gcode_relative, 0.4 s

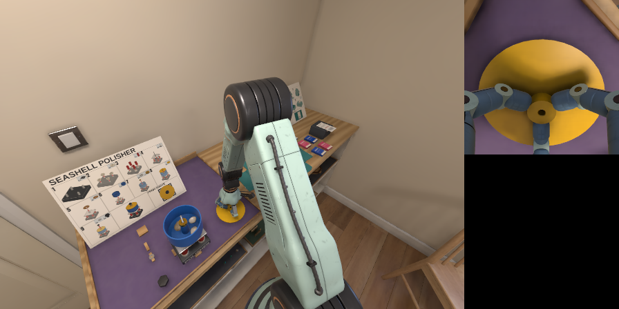R 381 -136 870, -1 0 -100, -18 98 0, 23, tips 0 -20 132, 17 9 132, -17 9 132. Base. Camera 34 154 1571, 58 -50 -64, -65 -76 0

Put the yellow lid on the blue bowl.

G91 G1 X0.0 Y1.5 Z29.0 A0.0 B0.0 C0.0 S8.1
